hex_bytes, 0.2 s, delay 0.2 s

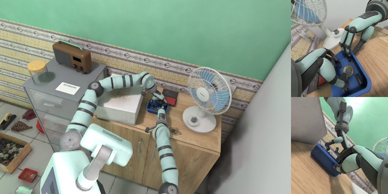R 166 910 788, 9 70 71, 9 -72 69, 6, tips 13 31 104, 18 49 105, 4 50 105. L 154 910 842, -2 99 -12, -99 -1 11, 29, tips 13 -10 91, 13 -68 91, 5 -37 62. Camera 953, 6 70 71, 100 -8 0

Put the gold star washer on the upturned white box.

800800800800800800F498008008008008008008008008007EC8098D380F8087F4A22800800800800800800800800800
